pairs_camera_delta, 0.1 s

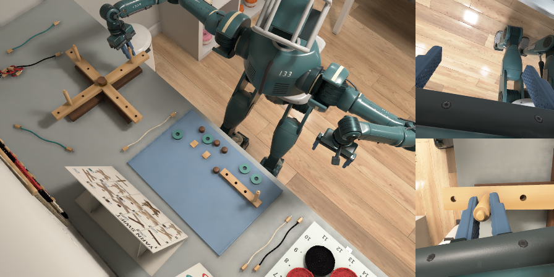R -328 -357 1779, 25 61 75, -59 71 -39, 15. L 432 60 1483, -3 44 90, -82 -52 23, 110. Base. Camera 2370, 3 -45 -89

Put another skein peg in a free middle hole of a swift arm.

R: position x=+0 y=+0 z=+0 grip=+19 | base forward=+0 left=+0 turn_left=+0.0
